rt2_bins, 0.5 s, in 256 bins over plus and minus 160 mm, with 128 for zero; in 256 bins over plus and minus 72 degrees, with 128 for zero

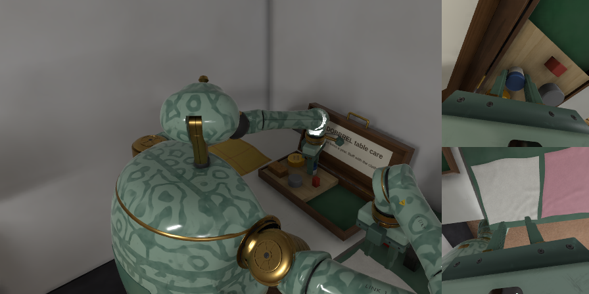R 314 -323 214, 0 -1 -100, 0 -100 1, 40. L 641 124 49, -1 1 -100, -95 -30 0, 35. Base. Camera -289 -575 923, 49 67 -56, 77 -63 -7

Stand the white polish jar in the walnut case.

0 128 128 128 128 128 128 162 128 128 128 128 128 128 140 128 128 128
